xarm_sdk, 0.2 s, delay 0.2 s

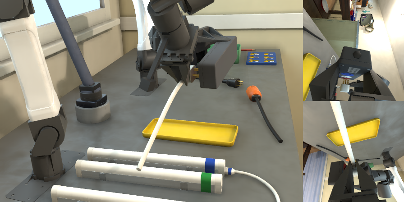R 307 -98 159, 7 62 -78, -100 8 -2, 13. L 377 62 192, 81 -58 -4, -4 -13 99, 62. Camera 529 -832 404, -36 87 -35, 93 36 -6
right.set_servo_cartesian([306.8, -97.7, 159.5, -178.2, 38.7, -93.6])
right.set_gripper_position(146)
left.set_servo_cartesian([377.1, 61.6, 191.6, 92.4, -7.7, 54.1])
left.set_gripper_position(702)

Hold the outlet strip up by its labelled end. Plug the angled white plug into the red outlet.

right.set_servo_cartesian([320.0, -99.5, 161.3, -179.0, 38.7, -93.8])
right.set_gripper_position(33)
left.set_servo_cartesian([376.9, 61.3, 191.2, 92.3, -7.9, 54.2])
left.set_gripper_position(584)
